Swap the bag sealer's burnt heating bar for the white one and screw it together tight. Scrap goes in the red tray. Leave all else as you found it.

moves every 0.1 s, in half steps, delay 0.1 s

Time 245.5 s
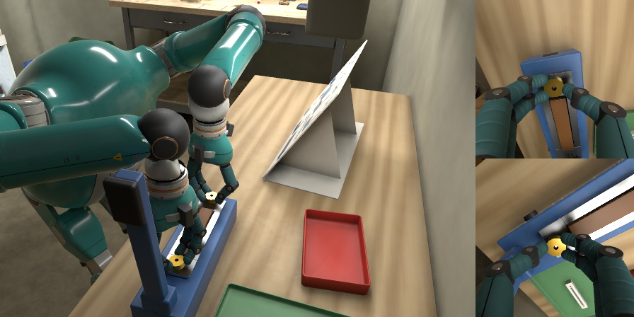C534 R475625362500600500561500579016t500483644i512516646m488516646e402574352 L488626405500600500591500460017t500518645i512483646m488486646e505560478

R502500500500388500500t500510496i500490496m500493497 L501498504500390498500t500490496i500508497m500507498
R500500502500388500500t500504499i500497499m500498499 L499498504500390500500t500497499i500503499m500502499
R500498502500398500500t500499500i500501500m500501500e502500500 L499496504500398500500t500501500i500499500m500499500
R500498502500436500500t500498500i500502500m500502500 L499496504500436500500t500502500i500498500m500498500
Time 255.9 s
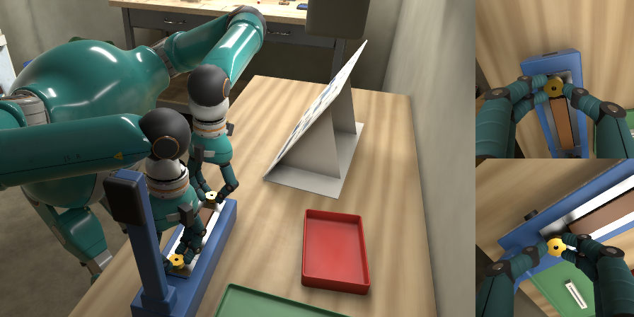C534 R475625362500600500561500579016t500483645i512516646m488515646e402573352 L488626405500600499591500459017t500518645i512483646m488485645e505560478

R502500502500390500500e502504500 L501498504500388500500e481470502
R500500502500388500500 L499498504500388500500
R500500502500396500500t500511496i500492497m500493498 L499498504500398500500t500491496i500509497m500507498
R500498502500438500500t500504499i500497499m500498499 L499498504500438500500t500497499i500503499m500502499
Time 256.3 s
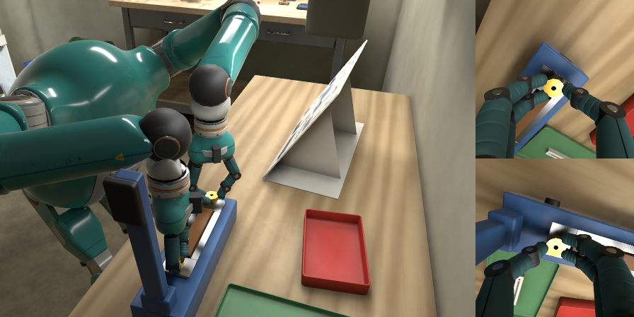C534 R476625362500600500472500596016t500483645i512516646m488515646e403575351 L488626405500600500587500549017t500518645i512483646m488485645e501554478

R500498502500486500500t500499500i500501500m500501500 L497496504502486500500t500501500i500499500m500499500
R498498502500542500500t500498500i500502500m500502500e500492502 L497496504502542500500t500502500i500498500m500498500
R498498502500588500500t500497500i500503500m500503500 L498498502500586500500t500503500i500497500m500497500
R500498500500608500500t500497500i500504500m500504500 L500498500500606500500t500503500i500497500m500497500
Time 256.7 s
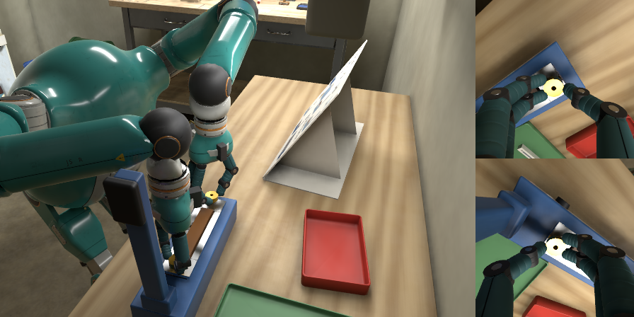C534 R476625362500600500477500597021t500480645i512518646m488517646e402575351 L488625405500600500589500545021t500520645i512481646m488483646e502555478

R500500500500610500500t500498499e499488504 L500500500500610500500m500497500
R500500500500610500500 L502500498500610500500
R498498500500610500500t500498500i500502500m500502500 L502500500502610500500t500501500i500499500m500498500
R498500500500610500500m500502500 L500500498502610500500t500501500i500499500m500498500
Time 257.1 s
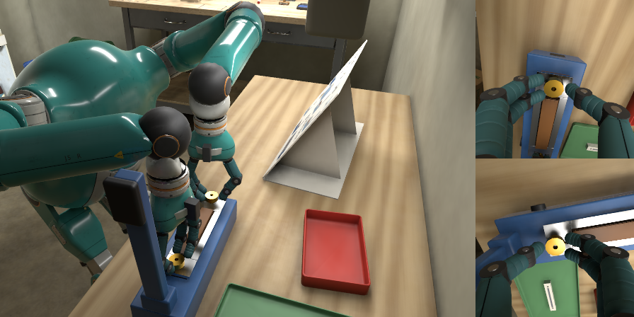C534 R475624363500600500557500582027t500477645i512521646m488521646e402573352 L488625405500600500594500465026t500523645i512478646m488480646e506561478

R500500500500610500500m500502501e499488504 L498502498500612500500t500502500i500499500
R500500502500612500500i500501500 L498502500500612500500i500499500m500498501
R500500502500612500500 L500500502500610500500
R500500500500612500500t500499500m500501500 L500500500500610500500e507514497
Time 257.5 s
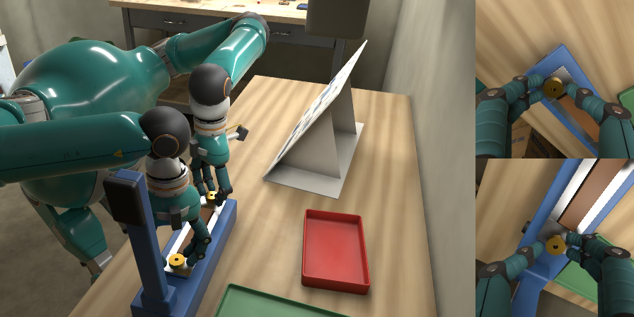C534 R475624363500600500599500513030t500476645i512523646m488523647e402571352 L488625405500600500536500407030t500524645i512477646m488478646e508566477

R500500500500610500500 L500500500502610500500
R500500502500610500500e499488504 L498500500502612500500
R502500502500610500500 L498502500500612500500
R502498500500610500500 L500500502500610500500
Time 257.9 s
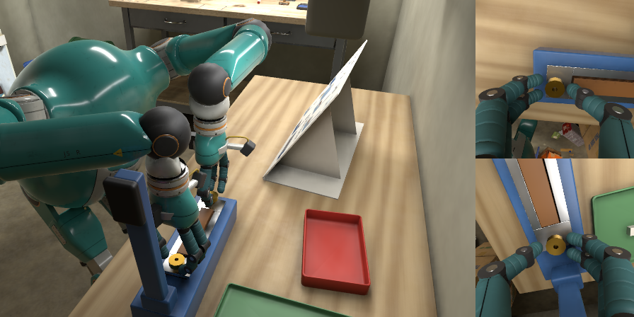C534 R475625363500600500576500435031t500475645i512523646m488524647e402569353 L488625405500600500455500411031t500525645i512477646m488477647e509569477

R500500500500612500500e499490504 L500500502500610500500
R500500500500612500500 L500500500502612500500
R502500500500610500500 L500500500502610500500
R502500500500610500500 L500500500502610502500
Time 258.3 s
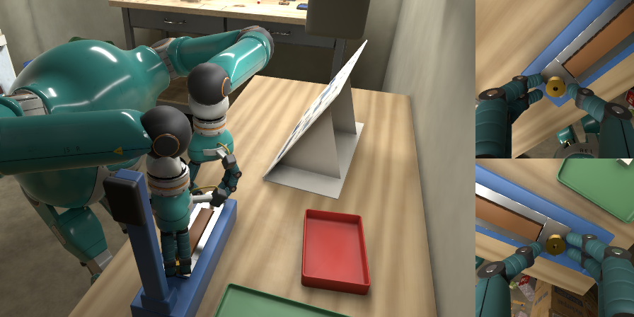C534 R475624363500600500513500401031t500475645i512523646m488524647e402568354 L488625405500600500407500464031t500525645i512477646m488477647e511572476

R502500500500612500500t500504500i500497500m500496500e499488506 L500500500500612502500t500497500i500504500m500504500e506508501
R500500500500612500500i500496500m500495500 L500502502500612500500t500496500m500505500
R500502498500602500500t500504500m500495500 L500502502500602500500i500504500m500505500
R500502498500562500500t500504500i500496500m500495500 L500504500502562500500t500496500i500505500m500505500
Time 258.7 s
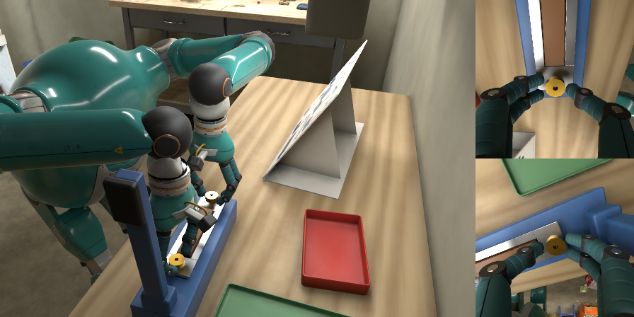C534 R476625363500600500428500431025t500478645i512521646m488520647e402566354 L487625405500600500416500554025t500522645i512480646m488480647e512576476

R500502500500514500500t500504500i500496500m500495500 L500502500500514500500t500496500m500504500
R500500500498458500500t500504500i500496500e500500500 L500500500500458500500t500499500i500501500m500501500
R500500500500412500500t500504498i500498499m500497498 L502500498500412500500t500494498i500504498m500505498
R500500500500392500500t500509496i500495498m500493497 L500500498498394500500t500488495i500508496m500509496
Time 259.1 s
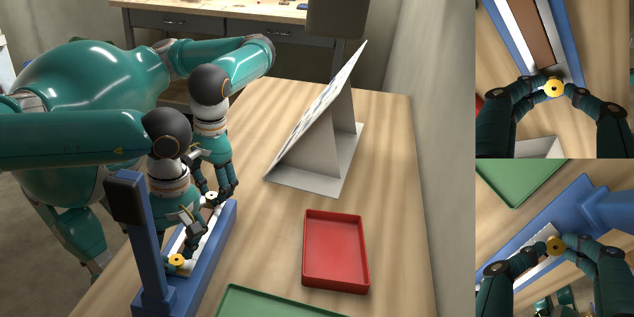C534 R476625363500600500431500427019t500481646i512517646m488517647e402567354 L487626405500600500413500549020t500520645i512482647m488483647e511575476

R498500500500390500500t500514494i500491496m500489495e498506498 L500500498498390498500t500485494i500510496m500511496
R498500500500390500500t500514494i500491497m500489496 L500498498500388498500t500488495i500508497m500507497
R498500500500390500500 L502498498500388500500t500486494i500508497m500508497e494482501
R498498500500390500500t500514494i500491497m500488496 L502498498498390500500
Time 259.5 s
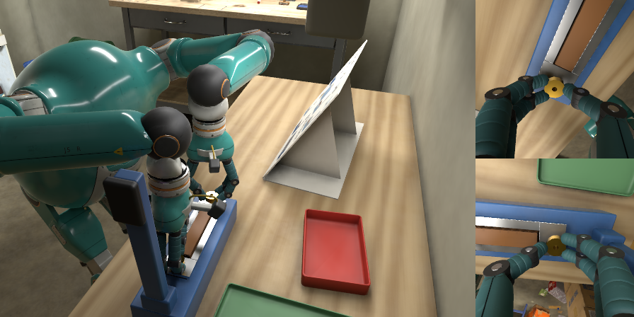C534 R475625363500600500508500400016t500483644i512516645m488516646e402569353 L487626405500600500405500468016t500519645i512484645m488486645e510572476

R500498500500390500500e500504498 L502498498498390500500t500486495i500510497m500509497
R500500498500388500500 L502498498498388500500
R500500498500390500500 L504498499500390498500
R500500498500388500500e500506498 L504498499500388500500e489476502
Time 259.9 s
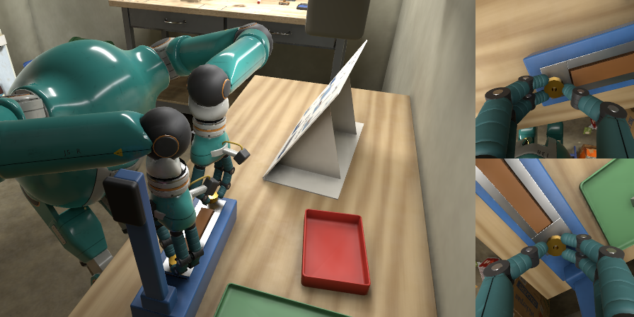C534 R475625363500600500579500439016t500482644i512516645m488516646e402571353 L487626405500600500459500409016t500518645i512484646m488486646e509569477

R500498500500388500500 L504498501498388500500
R500498500500390500500 L504498501498388498500
R500500498502390500500e502506498 L504498501500390500500
R500500500500388500500 L504498501500390500500
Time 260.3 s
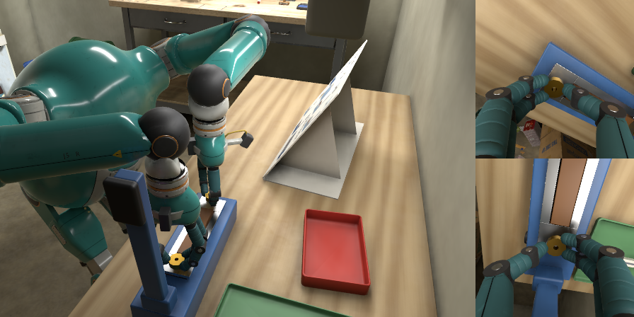C534 R475625363500600500598500518016t500483644i512516646m488516646e402572352 L487626405500600500541500409016t500518645i512484646m488486646e507564477

R502500500500388500500 L504498503500388500500
R500500500500390500500e502506498 L504498503500388500500
R500500500500388500500 L504498503500388498500e485472505
R502500500500390500500 L502498502500390498500
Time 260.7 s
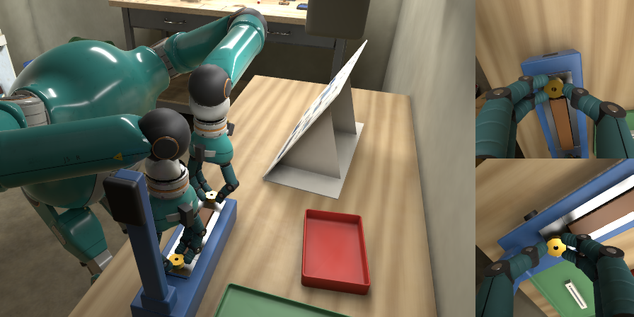C534 R475625362500600500552500585016t500483644i512516646m488516646e402573352 L488626405500600500595500469016t500518645i512484646m488486646e505560478

R502500500500390500500t500509497i500494498m500493497 L502498502500390500500t500490496i500508497m500508497
R500498502500388500500t500503499i500498499m500498499 L499498504500388500500t500496499i500503499m500503499
R500498502500396500500t500499500i500501500m500501500e500500500 L499496504500396500500t500501500i500499500m500499500
R500498502498434500500t500498500i500502500m500502500 L500496502500436500500t500502500i500498500m500498500
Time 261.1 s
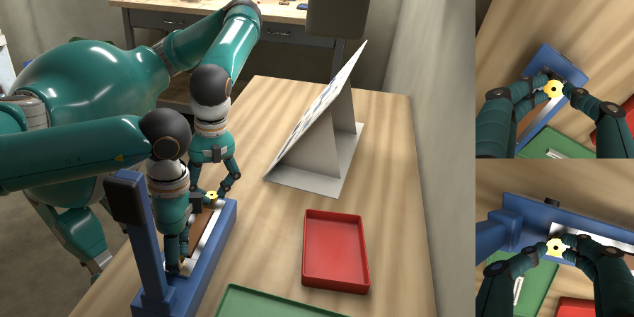C534 R476625362500600500472500596018t500482645i512516646m488517646e403575351 L488626405500600500587500550017t500518645i512483646m488485646e502555478

Rt500497500i500503500m500503500 L500498502500478500500t500503500i500497500m500497500
Rt500497500i500504500m500504500 L500498500500496500500t500504500i500496500m500497500
Rm500503500
Rm500503500 Lm500497500
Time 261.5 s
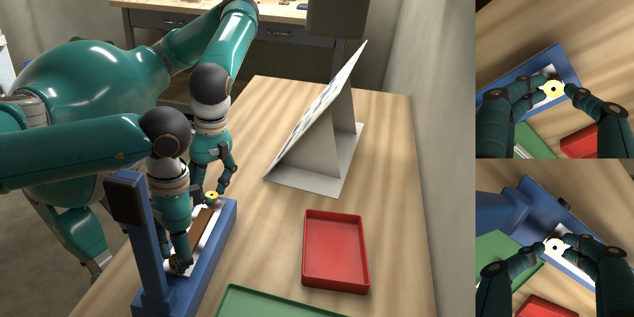C534 R476624363500600500455500589025t500478645i512519646m488520646e403575351 L488625405500600500576500565024t500522645i512480646m488481646e501554478

R500500500500508500500t500499500i500502500m500502500 L498500500500508500500t500501500i500498500m500497500
R500500500500546500500t500499500i500502500m500502500 L498500500500546500500t500501500m500497500
R500500500500588500500t500499500i500502500 L500502500500588500500
R500500500500606500500i500502501 L502502500500608500500t500501500i500499500m500498500
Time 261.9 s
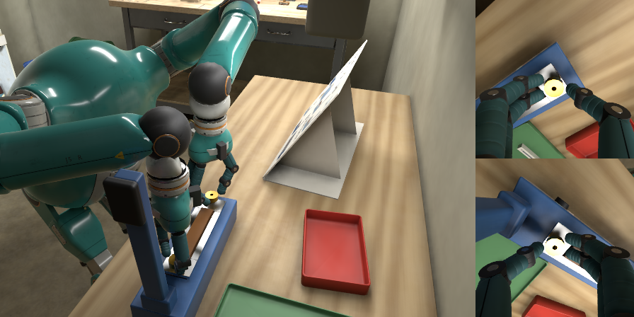C534 R475624363500600500477500597028t500477645i512522646m488523646e403575351 L488625405500600500589500546029t500523645i512477646m488478646e503556478

R500500500500610500500t500499501e497490504 L502500500500610500500e513518499
R498500500500612500500 L500500500500610500500
R498498500500610500500 L500500498500610500500
R500500500502612500500e496494501 L500500498500612500500
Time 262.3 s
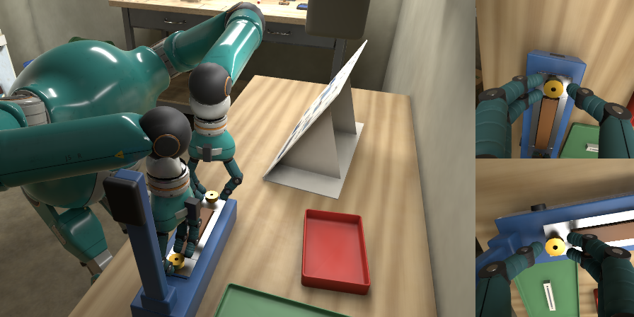C534 R475624363500600499548500588031t500476646i512524647m488523646e402573352 L488625405500600500597500475030t500524645i512477646m488477646e505560478

R500500500502612500500 L500500498500610500500
R500500500500610500500e499488504 L500500500502610500500
R500500500500610500500 L500502500502610500500
R500500502500610500500 L500500500500610500500
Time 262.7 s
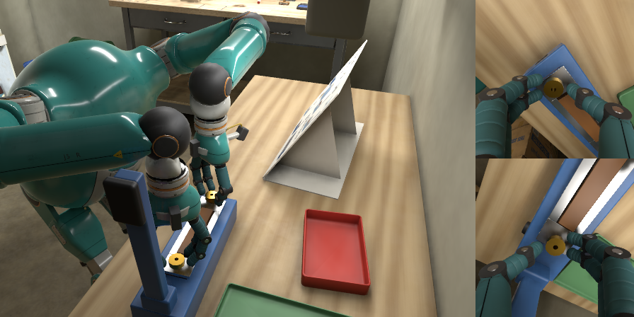C534 R475625363500600500599500513031t500476646i512524647m488523646e402571353 L488625405500600500536500407030t500524645i512477646m488476646e508566477

R500500502500610500500 L498500502500610500500
R500500500500612500500e499488504 L498500502500612500500e505512497
R500500500500610500500 L500502500500610500500
R502498502500610500500 L500500500500610500500
